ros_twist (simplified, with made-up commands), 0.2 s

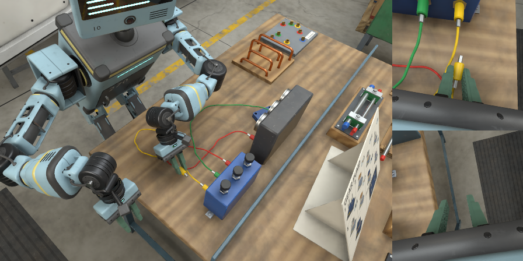R 608 -375 125, 42 3 -91, 7 -100 0, 34. L 554 -126 54, 52 -5 -85, -9 -100 0, 16. Base. Camera 899 -490 928, -38 48 -79, 72 69 6

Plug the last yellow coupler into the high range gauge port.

right_twist: {linear: {x: 0.000, y: 0.000, z: 0.000}, angular: {x: 0.00, y: 0.00, z: 0.00}}
right_gripper: {position: 0.034}
left_twist: {linear: {x: -0.018, y: 0.223, z: 0.104}, angular: {x: 0.01, y: 0.00, z: 0.02}}
left_gripper: {position: 0.000}
cmd_vel: {linear: {x: 0.000, y: 0.000}, angular: {z: 0.00}}
